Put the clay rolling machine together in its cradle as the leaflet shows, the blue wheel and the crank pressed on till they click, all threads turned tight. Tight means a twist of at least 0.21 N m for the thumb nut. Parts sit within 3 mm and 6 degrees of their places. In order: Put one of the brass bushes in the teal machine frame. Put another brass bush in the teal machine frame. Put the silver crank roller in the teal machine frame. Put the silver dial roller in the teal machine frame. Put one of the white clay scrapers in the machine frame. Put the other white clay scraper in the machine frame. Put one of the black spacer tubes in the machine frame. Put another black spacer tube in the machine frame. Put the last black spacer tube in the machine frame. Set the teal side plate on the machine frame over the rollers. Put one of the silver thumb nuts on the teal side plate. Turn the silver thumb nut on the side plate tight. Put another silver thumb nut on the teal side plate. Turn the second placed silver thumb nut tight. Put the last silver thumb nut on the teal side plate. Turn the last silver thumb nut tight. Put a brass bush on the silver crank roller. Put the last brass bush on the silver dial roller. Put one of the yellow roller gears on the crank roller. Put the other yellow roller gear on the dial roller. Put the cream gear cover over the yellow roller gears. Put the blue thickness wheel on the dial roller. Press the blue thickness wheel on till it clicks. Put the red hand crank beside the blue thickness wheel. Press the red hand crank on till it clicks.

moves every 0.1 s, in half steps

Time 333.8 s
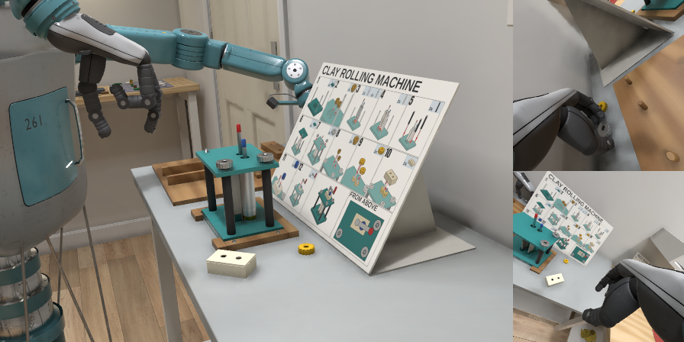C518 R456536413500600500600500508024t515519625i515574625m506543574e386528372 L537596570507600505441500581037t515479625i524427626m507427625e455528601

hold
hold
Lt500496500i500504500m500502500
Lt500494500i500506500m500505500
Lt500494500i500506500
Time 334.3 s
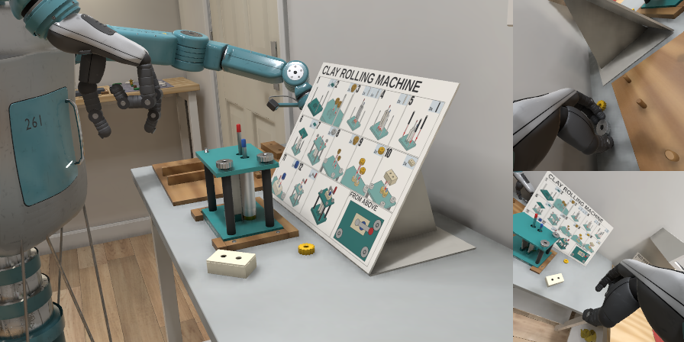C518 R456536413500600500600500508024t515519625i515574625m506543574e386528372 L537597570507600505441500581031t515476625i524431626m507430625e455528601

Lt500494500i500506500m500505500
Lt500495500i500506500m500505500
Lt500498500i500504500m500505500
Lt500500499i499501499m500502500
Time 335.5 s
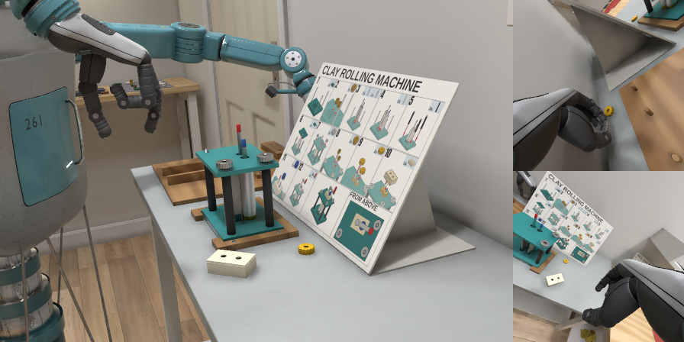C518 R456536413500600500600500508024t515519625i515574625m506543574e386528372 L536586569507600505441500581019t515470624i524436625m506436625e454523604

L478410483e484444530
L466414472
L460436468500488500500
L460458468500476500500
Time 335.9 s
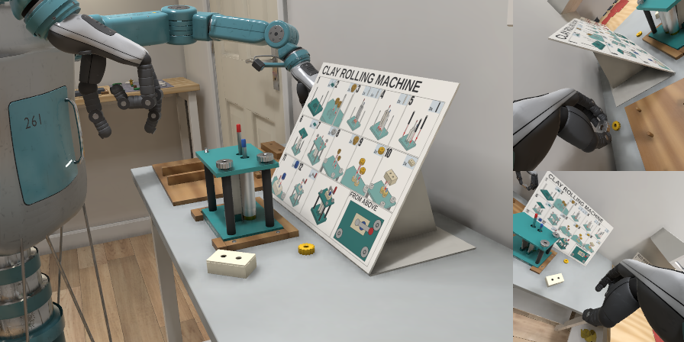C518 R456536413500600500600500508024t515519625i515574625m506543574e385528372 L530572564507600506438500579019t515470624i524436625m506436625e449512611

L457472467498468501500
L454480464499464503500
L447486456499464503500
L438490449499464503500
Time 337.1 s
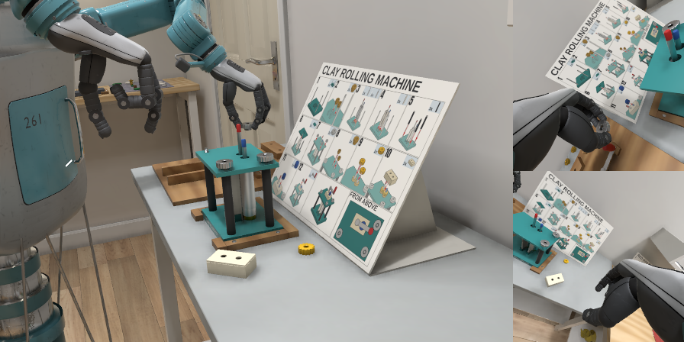C518 R456536413500600500600500508024t515519625i515574625m506543574e385528372 L488563532501600509400500508019t515470624i524436625m506436625e453499603

L445492446500464500500e540478414
L453490445500464500500
L456486431499464503500
L458482418499464503500
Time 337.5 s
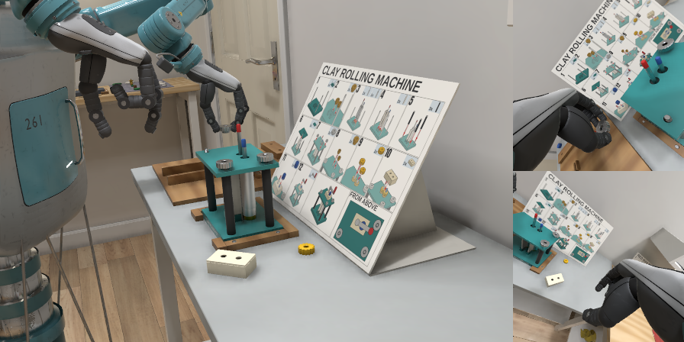C518 R456536413500600500600500508024t515519625i515574625m506543574e386528372 L479561520499600508401500484019t515470624i524436625m506436625e461496583

L462480412500464500500e515472372
Re501500502 L471480415500466500500e493448372
L479480424500468500500e483452389
L484486437500472500500e483474412
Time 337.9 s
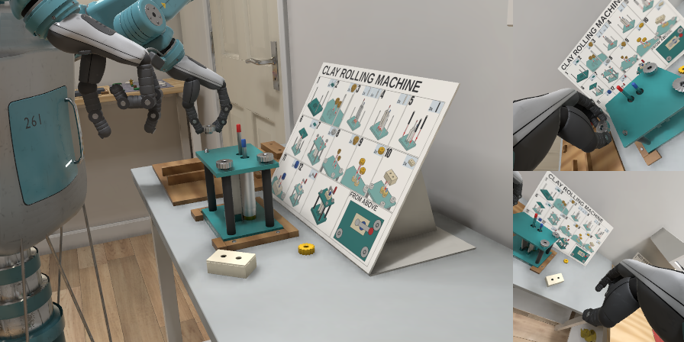C518 R456536413500600500600500508024t515519625i515574625m506543574e386528372 L471556501496600508410500457019t515470624i524436625m506436625e461487557

L490502459500482500500e493502443
L496514478500492500500e499512470
L497514493
hold
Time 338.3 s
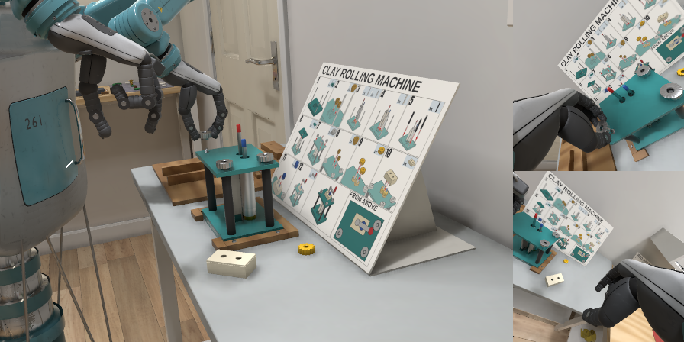C518 R456536413500600500600500508024t515519625i515574625m506543574e386529372 L470558496496600508413500452019t515470624i524436625m506436625e460488549

L500500500
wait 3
Lt501485496m500508497
L500504500
L502510499
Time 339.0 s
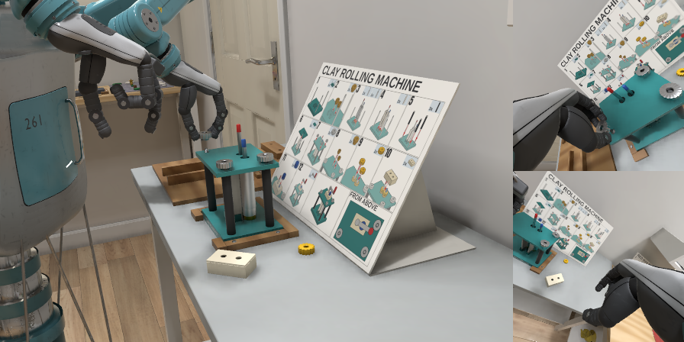C518 R456536413500600500600500508024t515519625i515574625m506543574e386528372 L470558496496600508412500452019t515471624i524436625m506436625e460489549

L502512499
L500512500
L500510500
L500508500
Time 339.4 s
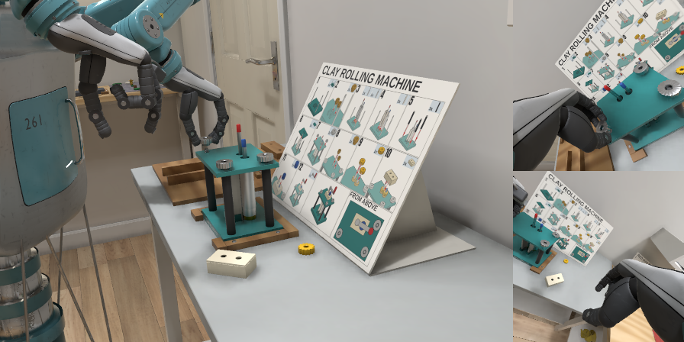C518 R456536413500600500600500508024t515519625i515574625m506543574e386528372 L471561496496600508412500452020t515471624i524436625m506436625e461490548

L500506500
L500506500
L500506500
L500506500
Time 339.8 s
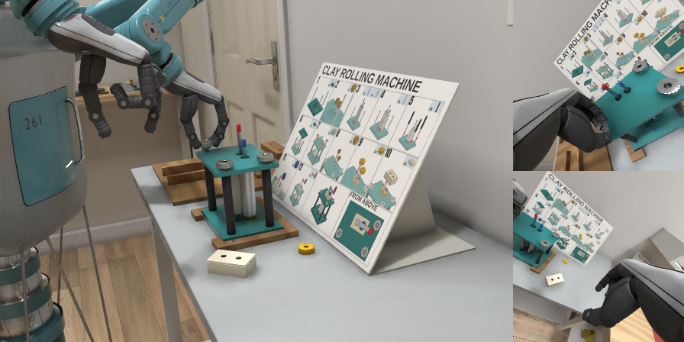C518 R456536413500600500600500508024t515519625i515574625m506543574e386528372 L471562496496600508412500452020t515471624i524436625m506436625e461491548

hold
hold
hold
L501500502500506500500t501482494i499510497m500508496
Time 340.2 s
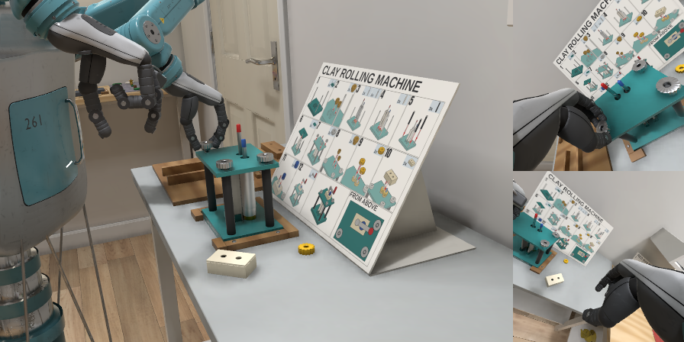C518 R456536413500600500600500508024t515519625i515574625m506543574e386528372 L471563496496600508412500452020t515471624i524436625m506436625e461491548

L501500502500516500500t501481494
L500500500500526500500
L500500500500532500500
L500500500498534501500
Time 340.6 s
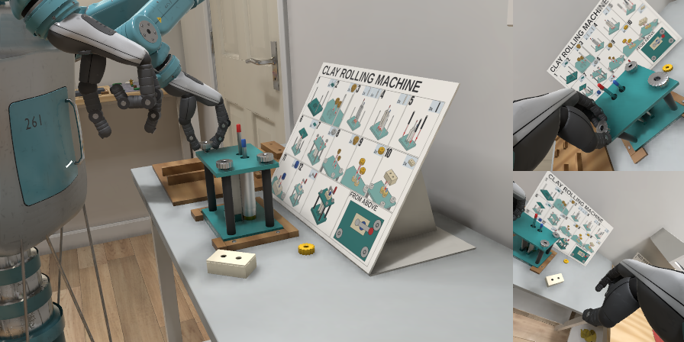C518 R456536413500600500600500508024t515519625i515574625m506543574e386528372 L471563496497600509405500468019t515471624i525437625m506436624e462490551

L500500500498536501500
L500500500500536500500e500490528
L501500502500536500500
L500500500500536500500
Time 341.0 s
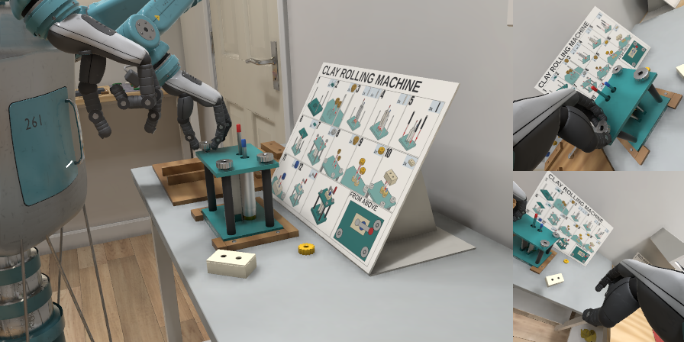C518 R456536413500600500600500508024t515519625i515574625m506543574e386529372 L471563496499600509400500491019t515471624i525437625m506436624e462489558

L501500502500534500500
L501500502500534500500
L500500500500534500500
L501500502500536500500e498498535
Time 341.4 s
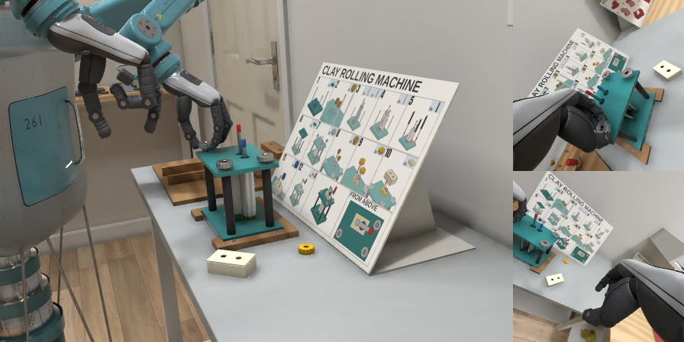C518 R456536413500600500600500508024t515519625i515574625m506543574e386529372 L471563496502600509402500520019t515471624i525437625m506436624e462489564

L501500502500534500500
L501500502500520500500
hold
hold
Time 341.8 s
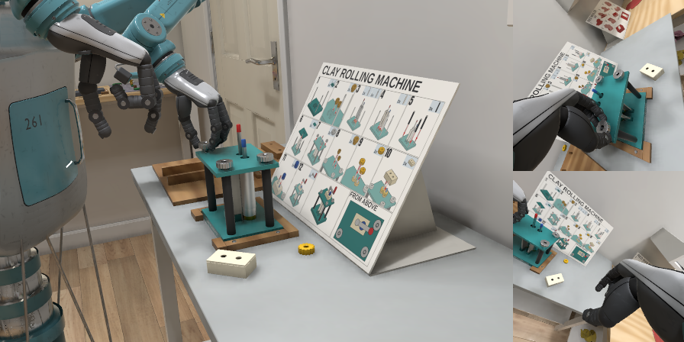C518 R456536413500600500600500508024t515519625i515574625m506543574e386529372 L471563497503600508407500536020t515471625i525436625m507436625e462489569

Lt501485496i498507498m500506498
Lt500495499i499502499m500502499
Lt500501500i500499500m500499500
Lt500501500i500499500m500499500
Lt500502500i500499500m500498500
L500500500t500502500i500498500m500498500
Lt500505500i500494500m500495500
Li499494500
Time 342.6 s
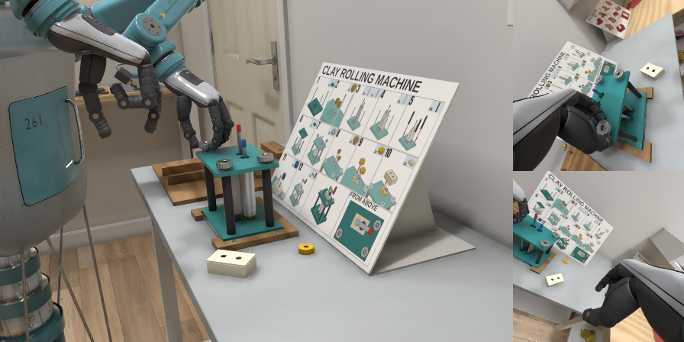C518 R456536413500600500600500508024t515519625i515574625m506543574e386529372 L471563497503600508407500535030t515476625i525431625m507431625e462489569

Li499496500
Lt500501500
L500500500498500501500m500499501
L501498502491496504500
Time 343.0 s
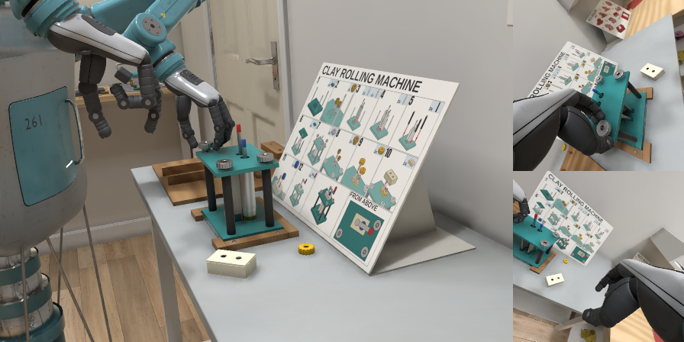C518 R456536413500600500600500508024t515519625i515574625m506543574e386529372 L471563497503600507406500535034t515478625i524428625m507429625e462489569

L501496504483486506500
L501498502488452502500e502498478
L502500499496416501500
L500500496500398500500
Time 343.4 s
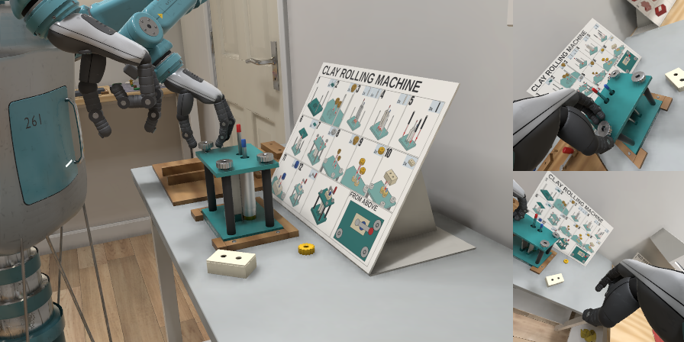C518 R456536413500600500600500508024t515519625i515574625m506543574e386528372 L471562497499600499400499492034t515478625i524428625m507429626e462490565

L499502498500394500500e499512408
L500502500502396499500
L499502498502404499500e490508431
L499502498502440499500
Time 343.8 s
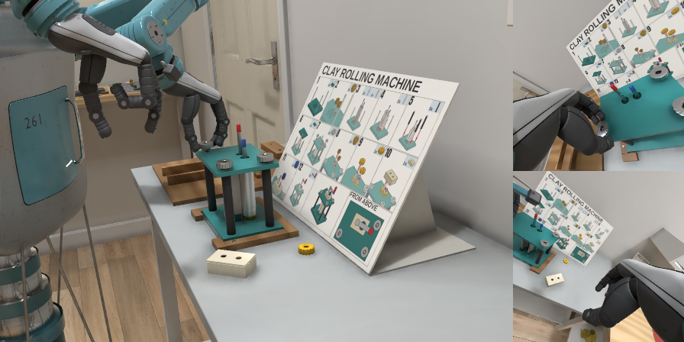C518 R456536413500600500600500508024t515519625i515574625m506543574e386528372 L471563496500600500427499432034t515478625i524428625m507429626e462493547

L500502500500478500500
hold
L500500500
hold
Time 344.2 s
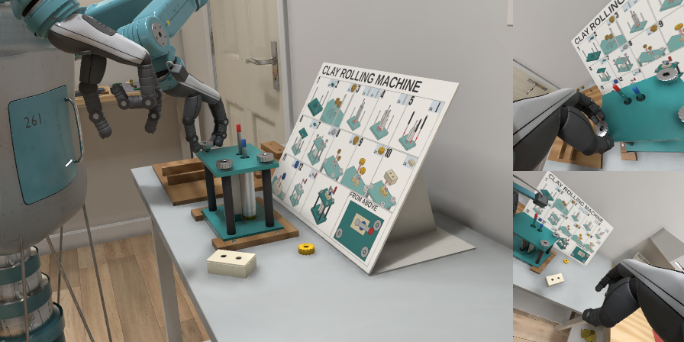C518 R456536413500600500600500508024t515519625i515574625m506543574e386528372 L471563496500600500434499425034t515478625i524428625m507429626e461493545

hold
hold
L502498499
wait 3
Lt500494500i500505500m500506500
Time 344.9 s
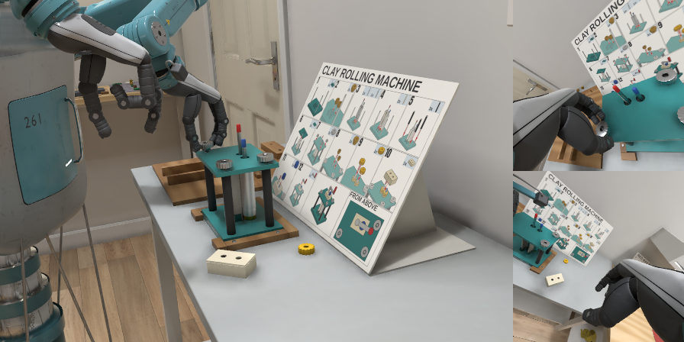C518 R456536413500600500600500508024t515519625i515574625m506543574e385528372 L471563496500600500434499425034t515478625i524428625m507429626e461493545

L498502501502502499500
Lt500494500i500506500m500506500
L500500500500504500500t500498500i500506500m500506500
L500500500500512500500t499500500i500506500m500501500
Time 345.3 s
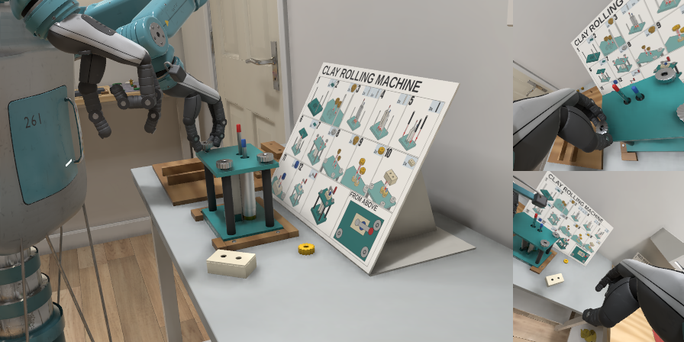C518 R456536413500600500600500508024t515519625i515574625m506543574e385528372 L471563496500600500432500426023t516473625i524435626m507435626e461493545

L500500500500526500500t500498499i500501500m500502499
L500500500498554501500t500490498i499503499m499505498e502482533
L500500500498582501500t501484496i499506498m499508497
L500500500499598498500t501482495i499508497m500509496
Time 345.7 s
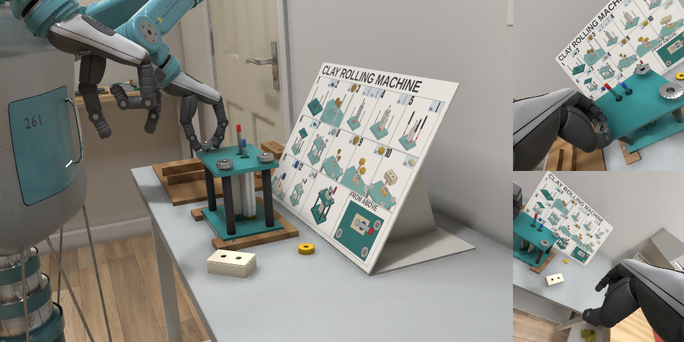C518 R456536413500600500600500508024t515519625i515574625m506543574e386528372 L471563496500600500410500457020t516472625i524436626m506436626e462490552

L501500502500600500500t501481494i499509497m500509496e503490585
L501500502500598500500i498508497
L501500502500598500500e494500596
L501500502500600500500
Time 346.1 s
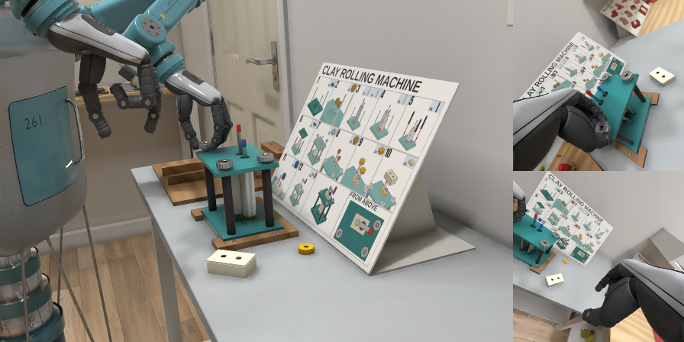C518 R456536413500600500600500508024t515519625i515574625m506543574e386529372 L471563497500600500405500530019t517471624i524437625m506437625e462489571

L501500502498598501500e485508589
L503500501499590503500
L501500502501584502500e484492543
L503500501500576500500t499483494
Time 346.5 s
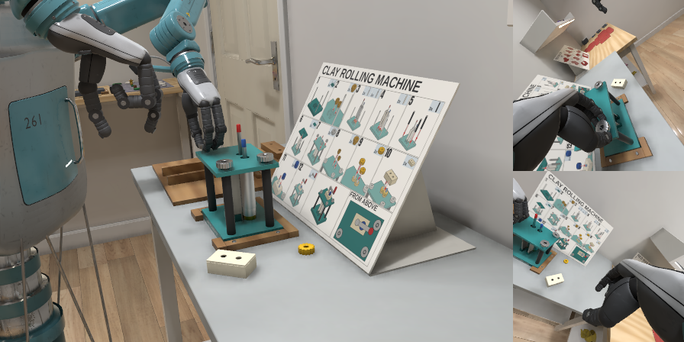C518 R456536413500600500600500508024t515519625i515574625m506543574e386528372 L470563497500600501440499580019t517470624i524436625m506436625e459489586

L503500501498568501500
L503498501498562501500
L504498499500564500500e514558509
L504498499501572502500e523598504
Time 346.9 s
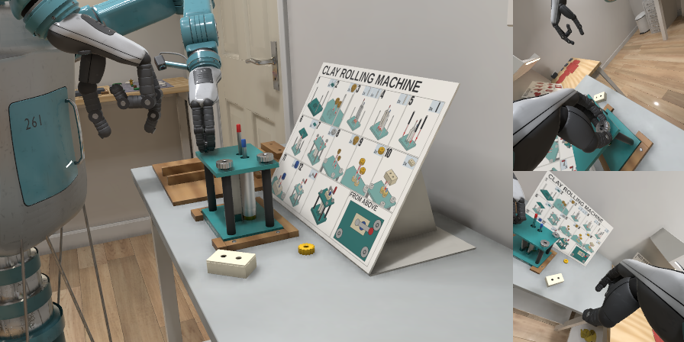C518 R456536413500600500600500508024t515519625i515574625m506543574e386528372 L471563497501600500493500600019t517471624i524436625m506436625e459495589

L503500501501578502500
L503500501501586502500t498483495
L503500501500594500500
L503500501501600502500
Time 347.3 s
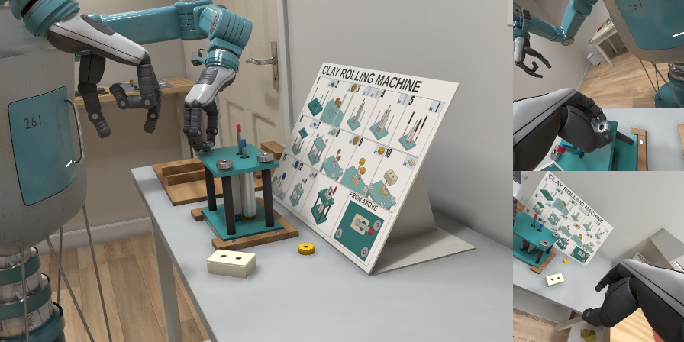C518 R456536413500600500600500508024t515519625i515574625m506543574e386528372 L471563497501600500553500585019t517470624i524436625m506436625e464510583

L502500499501602502500
L502500499501600502500e512510403
L502498499500598500500e506494404
L502498499502568499500
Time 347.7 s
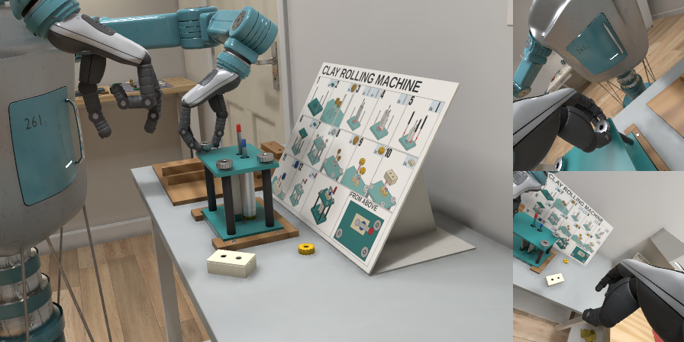C518 R456536413500600500600500508024t515519625i515574625m506543574e386529372 L471563497500600499594500535019t516470624i524435625m506436625e466513563

L502498499503528501500
hold
Lt498485495i499510497m500510496
Lt498487496i499509498m500509497
